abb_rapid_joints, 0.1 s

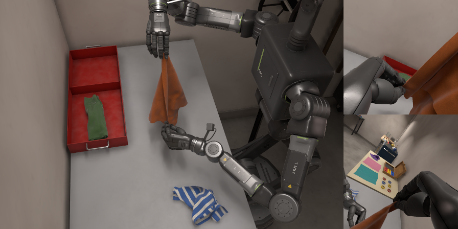R joints 87 27 -42 86 108 -78 -20, 458 -23 475, 5 44 -90, 11 89 44, 0, tips 15 45 125, 22 51 126, 5 49 126, -13 47 122, -28 49 109. L joints 27 48 -54 118 -21 -20 142, 461 53 174, 27 -93 -25, -95 -23 -20, 0, tips 12 -46 123, 22 -51 126, 2 -51 128, -13 -47 122, -27 -48 109. Torso joints 359. Base. Camera 572 825 1234, -10 -61 -79, -99 16 0
T_ROB_R: MoveAbsJ [87.1,27.5,-41.8,86.0,108.3,-77.8,-20.2], vmax, fine, tool0;
T_ROB_R: g_MoveTo 0.0;
T_ROB_R: Set_thumb [14.8,44.9,124.5];
T_ROB_R: Set_index [21.8,51.4,126.0];
T_ROB_R: Set_middle [4.6,48.8,126.4];
T_ROB_R: Set_ring [-12.8,47.4,122.0];
T_ROB_R: Set_little [-27.6,48.6,109.0];
T_ROB_L: MoveAbsJ [27.5,48.2,-54.4,118.1,-20.8,-19.9,142.0], vmax, fine, tool0;
T_ROB_L: g_MoveTo 0.0;
T_ROB_L: Set_thumb [12.3,-46.1,122.9];
T_ROB_L: Set_index [22.2,-50.7,125.8];
T_ROB_L: Set_middle [2.3,-50.8,127.9];
T_ROB_L: Set_ring [-12.7,-46.6,121.8];
T_ROB_L: Set_little [-27.1,-48.5,109.1];
Set_torso [359.5];
Set_base [0.0,0.0,0.0];

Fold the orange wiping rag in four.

T_ROB_R: MoveAbsJ [87.1,27.5,-41.8,85.9,108.3,-77.8,-20.2], vmax, fine, tool0;
T_ROB_R: Set_thumb [20.6,86.0,99.7];
T_ROB_R: Set_index [18.1,24.8,112.5];
T_ROB_R: Set_middle [4.9,35.1,118.9];
T_ROB_R: Set_ring [-12.8,47.3,122.0];
T_ROB_R: Set_little [-27.5,48.6,109.0];
T_ROB_L: MoveAbsJ [27.4,48.2,-54.4,118.0,-20.9,-19.9,142.1], vmax, fine, tool0;
T_ROB_L: Set_thumb [21.2,-82.2,99.7];
T_ROB_L: Set_index [18.0,-26.0,113.0];
T_ROB_L: Set_middle [5.7,-35.2,118.1];
T_ROB_L: Set_ring [-12.7,-47.3,121.8];
T_ROB_L: Set_little [-27.5,-49.2,109.1];
